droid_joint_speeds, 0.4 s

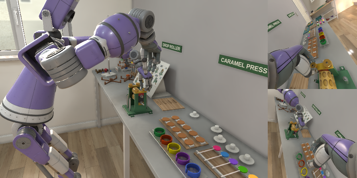R joints 142 85 -95 106 111 -79 -16, 420 -348 394, 0 0 -100, 77 64 0, 35, tips 15 22 124, 23 71 125, 6 72 125, -10 40 66. L joints 112 26 -105 78 111 -42 -28, 561 3 173, 0 0 -100, -34 94 1, 18, tips 17 -31 124, 23 -64 124, 5 -63 124, -10 -42 57. Torso joints 473. Base. Camera 94 -1038 592, 33 88 -35, 94 -35 1

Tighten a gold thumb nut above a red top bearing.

[0.00, 0.00, 0.00, 0.00, 0.00, 0.00, 0.00, 0.65, 0.000, 0.000, 0.000, 0.000, 0.000, 0.000, 0.000, 0.000, 0.000, 0.000, 0.000, 0.000, -0.18, -0.16, 0.28, -0.46, 0.36, -0.54, -1.02, 0.97, -0.005, 0.000, 0.000, 0.000, 0.000, 0.000, 0.000, 0.000, 0.000, 0.000, -0.002, -0.002, 0.001, 0.000, 0.000, 0.000]
